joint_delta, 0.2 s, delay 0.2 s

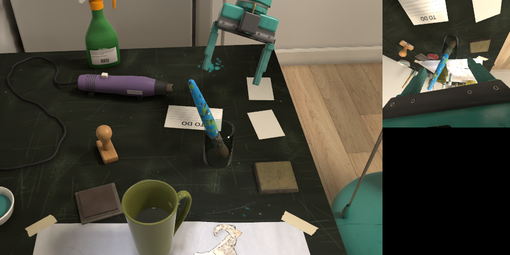R joints 43 2 9 30 48 -32 118, 540 -394 916, 60 15 -79, -55 79 -26, 94. Torso joints 824. Camera 1157 37 1457, -55 -48 -68, -66 75 0

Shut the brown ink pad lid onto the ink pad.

R364492565517477495418500
